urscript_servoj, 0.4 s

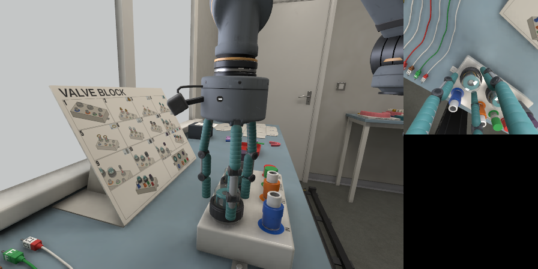R joints -5 -29 41 100 -12 45 125, 537 227 88, -1 0 -100, 97 -23 -1, 66. Torso joints 773. Camera 496 542 269, 27 -94 -22, -96 -28 3
servoj([-0.0834, -0.5036, 0.7148, 1.7530, -0.2041, 0.7914, 2.1785])
rq_move(123)
set_torso([0.773])

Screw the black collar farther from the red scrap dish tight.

servoj([-0.0216, -0.5863, 0.7165, 1.7219, -0.2134, 0.8238, 1.3250])
